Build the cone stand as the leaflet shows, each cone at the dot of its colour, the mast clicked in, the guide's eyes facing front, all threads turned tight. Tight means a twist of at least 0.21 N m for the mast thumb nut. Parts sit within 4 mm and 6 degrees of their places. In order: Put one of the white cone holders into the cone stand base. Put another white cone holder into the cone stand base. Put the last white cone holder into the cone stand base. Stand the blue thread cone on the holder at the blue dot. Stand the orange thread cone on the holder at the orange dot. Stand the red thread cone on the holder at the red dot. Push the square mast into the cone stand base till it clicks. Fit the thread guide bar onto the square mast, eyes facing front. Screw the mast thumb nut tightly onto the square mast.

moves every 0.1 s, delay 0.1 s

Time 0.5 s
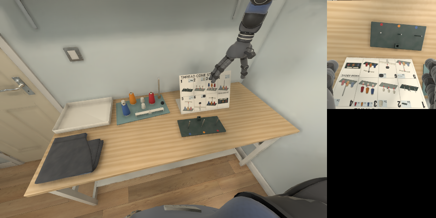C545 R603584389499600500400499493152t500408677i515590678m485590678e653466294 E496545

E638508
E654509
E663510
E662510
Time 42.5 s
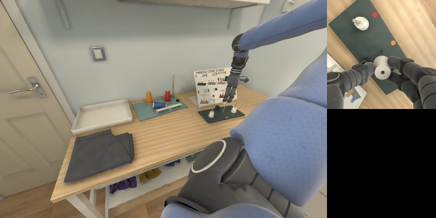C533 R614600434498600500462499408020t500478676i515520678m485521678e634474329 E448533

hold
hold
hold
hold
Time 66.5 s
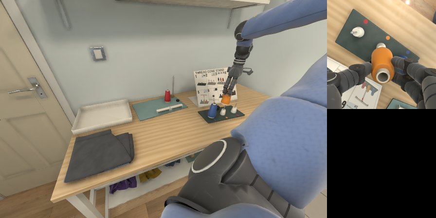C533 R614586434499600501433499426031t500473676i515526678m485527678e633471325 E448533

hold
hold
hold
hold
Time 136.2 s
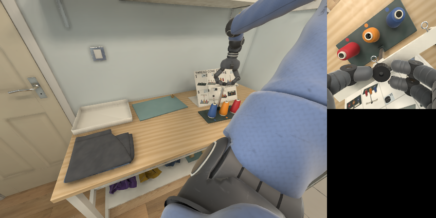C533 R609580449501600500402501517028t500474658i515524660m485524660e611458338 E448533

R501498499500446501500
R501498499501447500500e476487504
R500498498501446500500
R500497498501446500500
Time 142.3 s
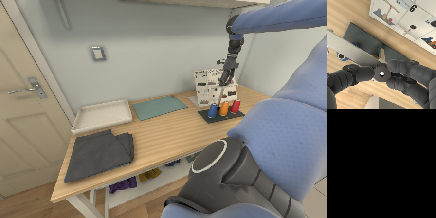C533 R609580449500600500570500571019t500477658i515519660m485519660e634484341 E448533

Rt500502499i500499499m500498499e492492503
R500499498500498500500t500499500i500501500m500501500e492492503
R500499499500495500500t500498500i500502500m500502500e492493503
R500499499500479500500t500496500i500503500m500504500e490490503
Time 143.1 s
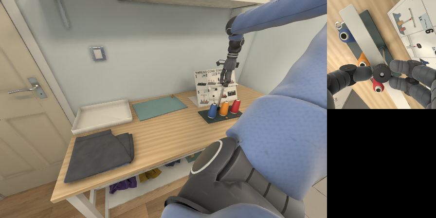C533 R609580449500600500508500600028t500473658i515523660m485524660e625472339 E448533

R500498499500456500500e492494503
R500498499501457500500
R501499498500454500500
R500498498500450500500
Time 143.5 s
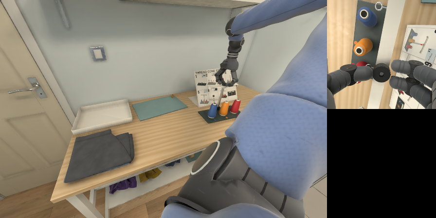C533 R609580449501600500443500582028t500474658i515524660m485524660e620466339 E448533

R500497499500448501500e480484503
R500498499500447501500
R500498499501447500500
R500499499501447500500
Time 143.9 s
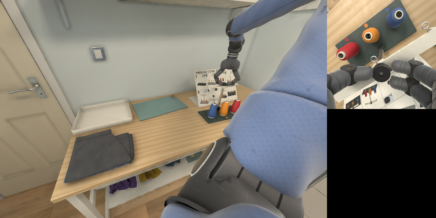C534 R609580449500600500401500517028t500474659i515524660m485524660e611458338 E448533

R500498499500446500500e475485505
R501498499500446500500
R500497499501446500500
R500498498501447501500e475489507
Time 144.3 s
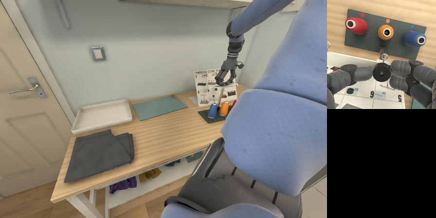C534 R610580449500600500420500440028t500474659i515524660m485524660e600451339 E448533

R500498498500447500500
R500498498500447500500
R500498499501450500500
R500498499501452501500
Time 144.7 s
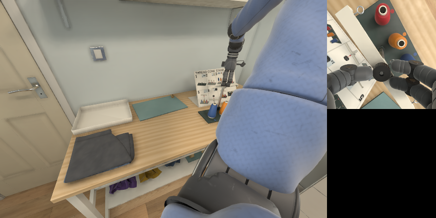C534 R609580449500600500485500401028t500474659i515524660m485524660e587445341 E448533

R500497498501453501500e493501507
R501498498500453500500e502504505
R501499498500454500500e504505505
R500499499500453500500e503505506
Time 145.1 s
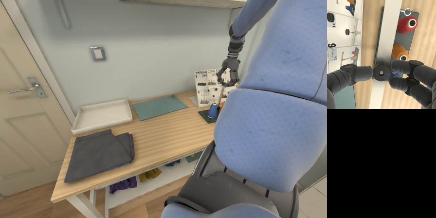C533 R609580449500600500553500415028t500474659i515524660m485524660e585444341 E448533

R500498499500453500500e503504505
R500498499500454500500e502504505
R500498498500454500500e502504505
R500498498500454500500e502504505
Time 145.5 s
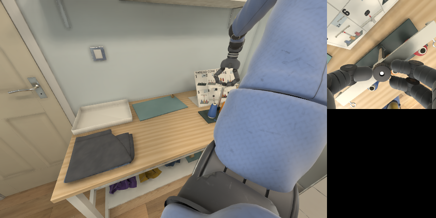C534 R609580449500600500595500470028t500474659i515524660m485524660e585444341 E448533

R500498498500454500500e503504505
R500498498500465500500
R500498499500484500500e502505506
hold
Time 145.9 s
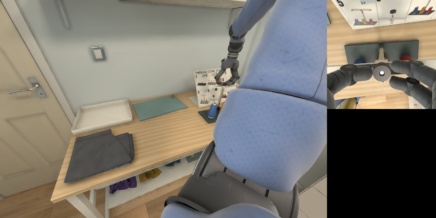C534 R609580449500600500598500518028t500474659i515524660m485524660e584444341 E448533

hold
Rt500501500i500499500m500499500
Rt500505500i500495500m500495500
hold
R500499498500501500500t500499500i500495500m500495500
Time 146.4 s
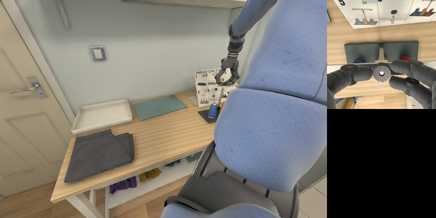C534 R609580449500600500598500518023t500476659i515522660m485522660e585444341 E448533

R500499498500505500500t500498500i500495500m500495500
R501499499501522500500t500500499i500499500m500499500
R500499499501541500500t500504498i500499499m500499499
R500499498500551501500t500506497i500498498m500498498
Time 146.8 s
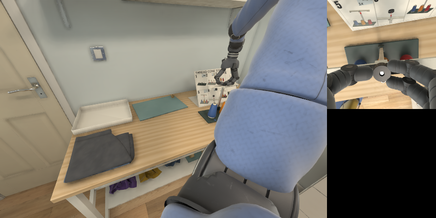C534 R610580449500600500600500495021t500475659i515518660m485519661e590446340 E448533

R500498499500554501500t500507497i500497498m500497498
R500498499500554500500
R500498499500553499500t500506498i500495498m500495498
R499498499500554500500
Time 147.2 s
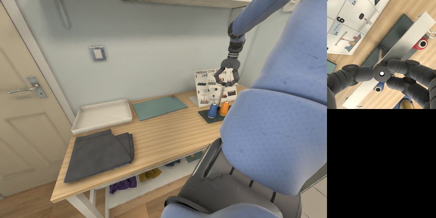C534 R609580449500600501558501418019t500477658i515519660m485519660e602452338 E448533

R500498498500554500500
R500499498500554500500
R500499499500553500500
R500499498500553500500
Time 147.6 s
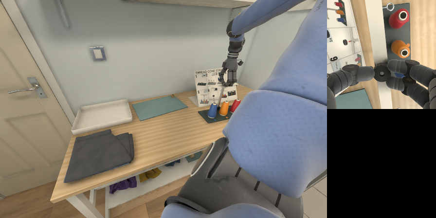C534 R609580449500600501490501400019t500477658i515519660m485519660e614460337 E448533

R499499498500553500500
R499499499500553500500
R499499499500552500500
R499499498500551500500
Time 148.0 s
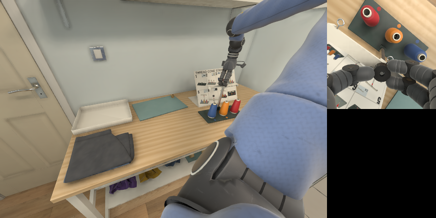C534 R609580449500600501422501437019t500477658i515519660m485519660e623468338 E448533

R499499498500551500500
R499499499500552500500
R499499499500551500500
R499499498500551500500
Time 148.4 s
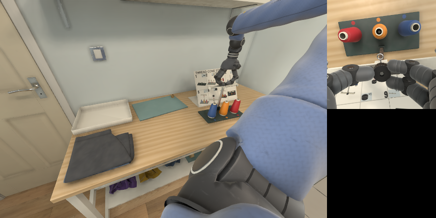C534 R609580449500600501400500510019t500477658i515519660m485519660e630477339 E448533

R499499498499549500500
R499499499499547500500
R498499499500545499500e505514509
R498499499500544499500e497501505
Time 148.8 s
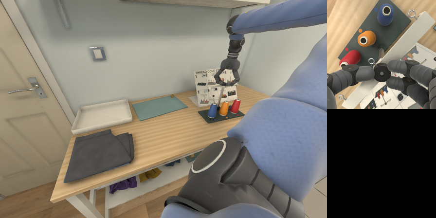C534 R609580449500600500432500573019t500477658i515519660m485519660e634483341 E448533

R499499499500545500500e496500506
R499499498500547500500
R499499499500547500500e498502505
R499499499500545500500e496499505
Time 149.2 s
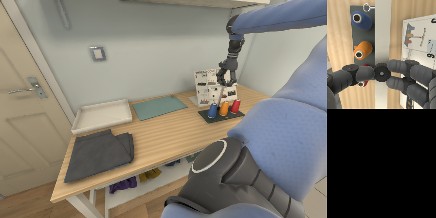C534 R609580449500600500494500600019t500477658i515519660m485519660e634483341 E448533

R498499499500543500500
R499499499500543500500e503511507
R499499499500542500500e496499505
R499499499500529500500
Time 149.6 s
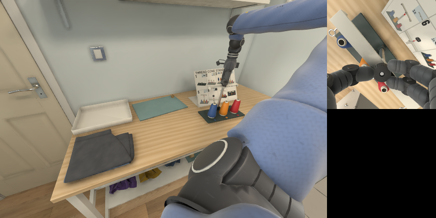C534 R609580449500600500556500583019t500477658i515519660m485519660e634484341 E448533

R499499499500512500500
R499499499
hold
Rt500505498m500496498
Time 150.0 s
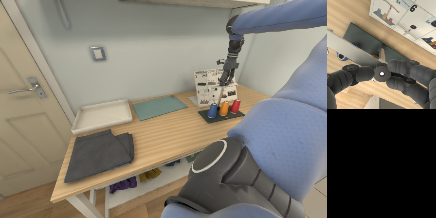C533 R609580449500600500570500571019t500477658i515519660m485519660e634484341 E448533

R499499499500499500500t500502499i500498499m500498499e495497504
Rt500499500i500501500m500501500e492492503
R499499499500499500500t500498500i500502500m500502500e492492503
R500499499500497500500t500497500i500503500m500503500e492493503
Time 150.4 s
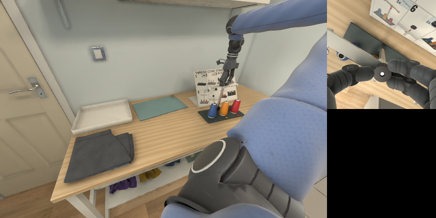C533 R609580449500600500570500572021t500476658i515520660m485520660e631480341 E448533

R500498499500482500500t500497500i500503500m500503500e491491502
R500498499500464500500
R500498498500453500500t500499500i500503500m500502500
R500498498500449500500t500501500i500502500e485484501
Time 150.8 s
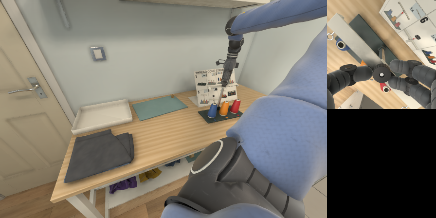C534 R609580449500600500530500595027t500473658i515523660m485523660e627474340 E448533

R501497498500451500500t500501500m500501500
R500498498500456501500e492494503
R501499499500458501500
R501499499500455501500
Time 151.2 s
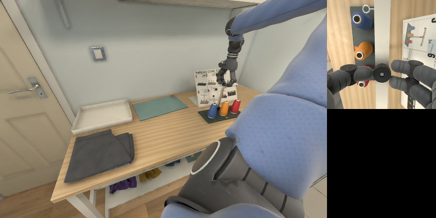C533 R609580449500600500462500593027t500474658i515524660m485524660e622468339 E448533

R500498499501451500500
R499497499501449500500
R500497498500447500500e477483504
R500498499500446500500
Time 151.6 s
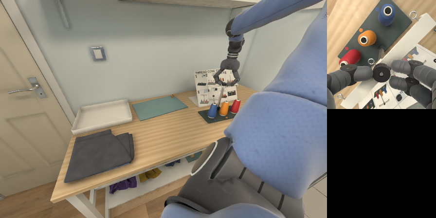C533 R609580449500600500409500541027t500474658i515524660m485524660e614460338 E448533

R500498499500447500500
R500498499501446500500e477486505
R501498499501447501500
R500498499500447501500
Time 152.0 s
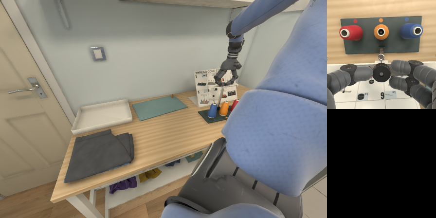C534 R609580449500600500407500462027t500474658i515524660m485524660e603453338 E448533

R500499499500446500500
R500498499501447500500e473489508
R500497498501447500500
R501497498501449500500
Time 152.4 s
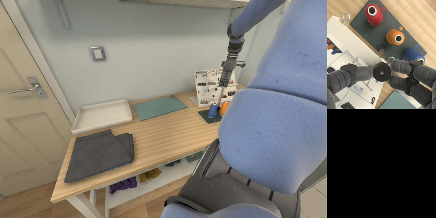C534 R609580449500600500464500407027t500474658i515524660m485524660e590446340 E448533

R500498498501452501500
R500498498500453501500e490501508
R501498498500454500500e499504506
R501499499501454500500e503505505
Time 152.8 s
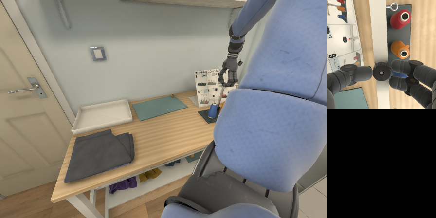C534 R609580449500600500534500406027t500474658i515524660m485524660e584444341 E448533

R500498499501454500500e503504505
R499498498500453500500e503504506
R499498498500453500500e503505506
R500499499500453500500e503505506
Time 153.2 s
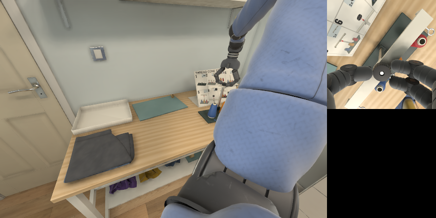C533 R609580449500600500587500450027t500474658i515524660m485524660e584444341 E448533

R501498499500454500500e502505506
R500498498500453500500e502504506
R500498498500462500500e502504506
R500498498500480500500
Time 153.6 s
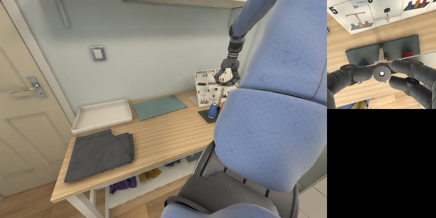C534 R609580449500600500599500513027t500474658i515524660m485524660e584444341 E448533

hold
hold
Rt500504500i500496500m500496500
R500498499500501500500t500505500i500495500m500495500
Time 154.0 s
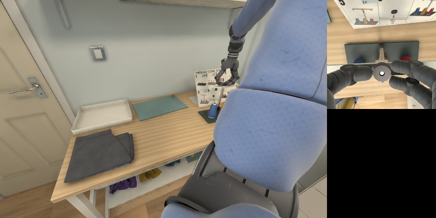C534 R609580449500600500598500518026t500475658i515524660m485523660e584444341 E448533

Rt500505500i500495500m500495500
R500498499501505500500t500499500i500495500m500495500
R501499499501522500500i500499500m500499500
R501499499500541500500t500505497i500496498m500496498
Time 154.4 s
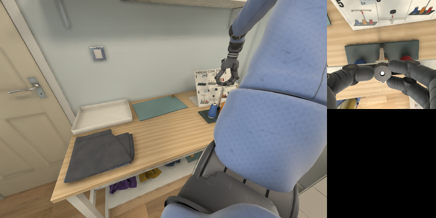C533 R609580449500600501600500503021t500476659i515519661m485519661e587445341 E448533

R500499499500550500500t500512494i500493496m500492496
R499499499500552500500t500516492i500490494m500489494
R500498499500552500500e531519502
R500498499500552500500t500515492i500488494m500487494
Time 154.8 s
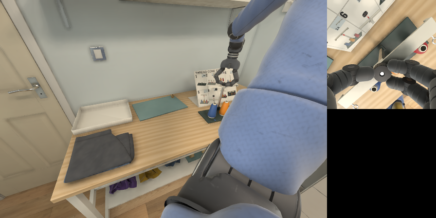C534 R609580449500600501574500433019t500478658i515519660m485519660e599450339 E448533

R500499498500553500500
R500499498500552500500
R499499499500553501500
R499499499501552500500
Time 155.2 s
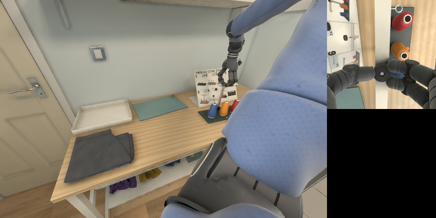C534 R609580449500600500504500400018t500478658i515519660m485519660e610457338 E448533

R500499498501552500500
R499499498501552500500
R499499498500552500500
R499499499500552500500
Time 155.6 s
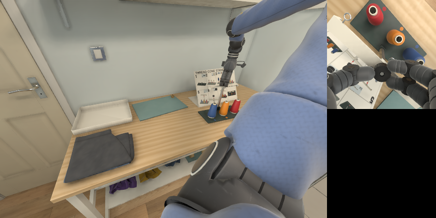C534 R609580449499600500432500427018t500478658i515518660m485519660e620466338 E448533

R499499499500552499500
R499499499500550499500
R499499499500550499500
R499499499500550499500
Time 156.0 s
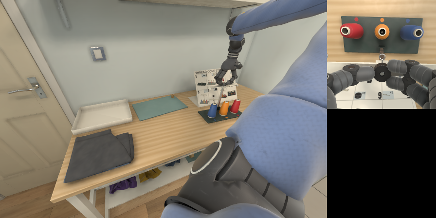C534 R610580449499600500400499494018t500478658i515518660m485519660e627474339 E448533

R499499499500538499500e503509506
R499499499500523499500e492495504
R498499499500515499500e487488504
R499499499500514499500t500513493i500489494m500488494e487489504
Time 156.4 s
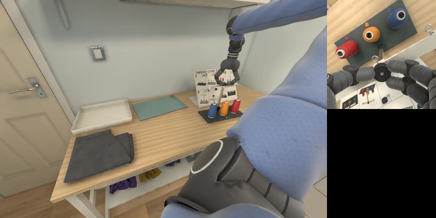C533 R609580449499600500407499537018t500478658i515518660m485519660e627474339 E448533

R499499499500514499500t500515492i500488494m500487494
R499499499500513499500
R499499499500513500500
R499499499500514500500
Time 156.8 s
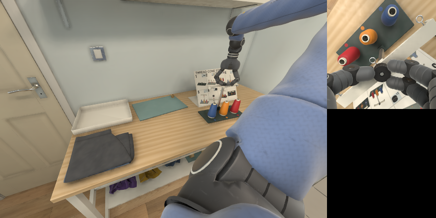C533 R609580449499600501416499555018t500478658i515518660m485519660e627473339 E448533

R499499499500514499500
R499499499500514499500e498503508
R499499499499513499500e493498507
R499499499499514499500e489493507
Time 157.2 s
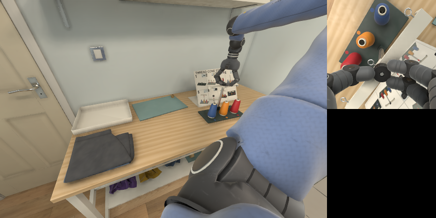C533 R609580449500600501430499571018t500478658i515518660m485519660e627474339 E448533

R499499499500514499500
R499499499500514500500
R500499499500514500500
R500499499499514499500
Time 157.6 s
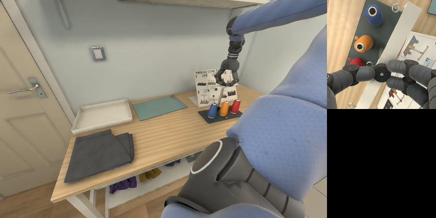C533 R609580449499600501446499584018t500478658i515517660m485519660e627474339 E448533

R499499499499514499500e497504509
R499499499499514500500e494499507
R500499499500511500500e492496506
R500499499500508499500
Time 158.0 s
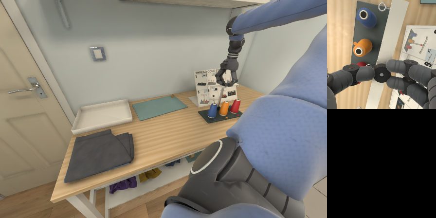C533 R609580449500600501462499593018t500478658i515517660m485519660e626473339 E448533

R500499499499506499500e494498507
R500499499499505500500
R500499499499505500500
R501499499500505500500
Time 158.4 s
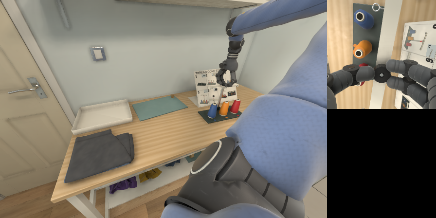C533 R609580449500600501469499595018t500478658i515516660m485520660e626472339 E448533

R501499499500506500500
R501499499499506500500
R500499499499505499500
R500499499499505499500
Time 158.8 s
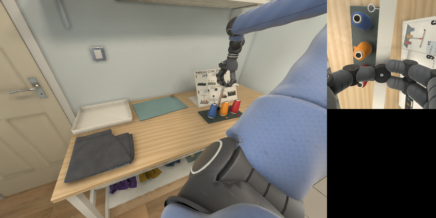C533 R609580449500600501476499597018t500478658i515516660m485520661e627473339 E448533

R500499499499506500500
R501499499499506500500
R500498499500498500500
hold
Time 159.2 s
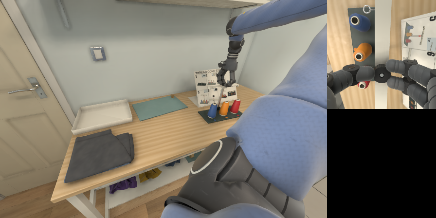C533 R609580449500600501479499598018t500478658i515516660m485520661e627473339 E448533

hold
Rt500514493i500491495m500485493
hold
Rt500509496i500494497m500491496
Rt500502499i500499499m500498499
R500497499t500499500i500501500m500501500
R500496499t500497500i500503500m500503500
R500492498t500496500i500504500m500504500
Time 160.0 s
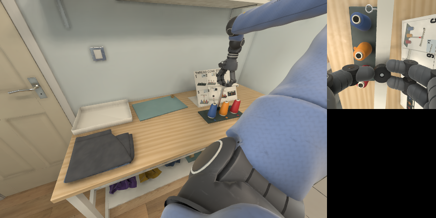C533 R609580449500600501478499597020t500476659i515517660m485521661e627473339 E448533

R499484498t500494501i500509500m500506500
R497476493t500489501i500514499m500511499
R493472483t500492501i500512500
R489473471t500496500i500507500
